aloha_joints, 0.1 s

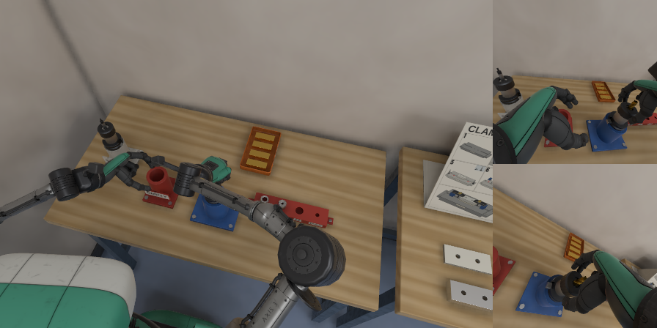R joints 132 30 -119 111 75 -70 97, 520 -66 198, 0 1 -100, 97 -23 0, 58, tips 15 10 124, 23 83 125, 6 83 125, -10 41 64, -22 40 57. L joints 46 65 -35 134 55 -57 88, 481 105 223, 14 -70 -70, -98 -20 0, 62, tips 15 -9 124, 24 -85 125, 6 -85 125, -10 -40 66, -21 -40 60. Torso joints 234. Base. Camera 93 -269 1046, 51 12 -85, 25 -97 1
[0.798, 1.135, -0.609, 2.334, 0.953, -0.992, 1.539, 0.64, 0.015, -0.009, 0.124, 0.024, -0.085, 0.125, 0.006, -0.085, 0.125, -0.010, -0.040, 0.066, -0.021, -0.040, 0.060, 2.301, 0.515, -2.084, 1.936, 1.315, -1.222, 1.692, 0.61, 0.015, 0.010, 0.124, 0.023, 0.083, 0.125, 0.006, 0.083, 0.125, -0.010, 0.041, 0.064, -0.022, 0.040, 0.057, 0.234, 0.000, 0.000, 0.000]

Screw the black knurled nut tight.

[0.795, 1.135, -0.612, 2.332, 0.949, -0.988, 1.538, 0.64, 0.015, -0.009, 0.124, 0.024, -0.085, 0.125, 0.006, -0.085, 0.125, -0.010, -0.040, 0.066, -0.021, -0.040, 0.059, 2.281, 0.674, -2.089, 1.984, 1.302, -0.941, 1.210, 0.61, 0.015, 0.010, 0.124, 0.023, 0.083, 0.125, 0.006, 0.083, 0.125, -0.010, 0.040, 0.065, -0.022, 0.040, 0.057, 0.236, 0.000, 0.000, 0.000]
